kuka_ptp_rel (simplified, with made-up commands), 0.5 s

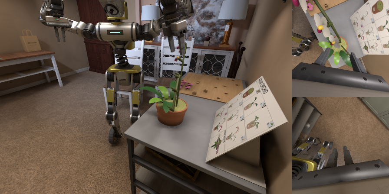R joints 149 73 -114 130 -64 100 26, 303 -279 1165, 14 0 -99, 49 -87 7, 19. L joints 131 52 -126 80 -78 106 142, 448 417 1144, -16 25 -96, 84 54 1, 64. Torso joints 449. Base. Camera 1114 378 1244, -87 -14 -46, -16 99 0

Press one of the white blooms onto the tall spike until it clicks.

L: PTP_REL {A1 -2.31, A2 2.52, A3 2.42, A4 -11.65, A5 8.57, A6 1.03, A7 5.31}
